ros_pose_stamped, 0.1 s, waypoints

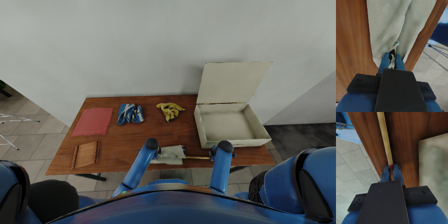R 302 -327 23, 0 0 -100, 100 -8 0, 13. L 336 78 26, 1 0 -100, -100 0 -1, 19. Base. Camera 103 -3 858, 60 -3 -80, -4 -100 0
right_pose: {position: {x: 0.3022, y: -0.3275, z: 0.0229}, orientation: {x: -0.734, y: -0.679, z: 0.000, w: 0.001}}
right_gripper: {position: 0.0130}
left_pose: {position: {x: 0.3359, y: 0.0780, z: 0.0265}, orientation: {x: -0.708, y: 0.706, z: -0.003, w: 0.002}}
left_gripper: {position: 0.0193}
base: {forward: 0.0000, left: 0.0000, turn_left: 0.000}

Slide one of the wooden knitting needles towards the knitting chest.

right_pose: {position: {x: 0.3016, y: -0.3377, z: 0.0227}, orientation: {x: -0.734, y: -0.679, z: 0.001, w: 0.001}}
right_gripper: {position: 0.0092}
left_pose: {position: {x: 0.3358, y: 0.0780, z: 0.0229}, orientation: {x: -0.709, y: 0.705, z: 0.001, w: 0.000}}
left_gripper: {position: 0.0194}
base: {forward: -0.0003, left: -0.0007, turn_left: 0.000}
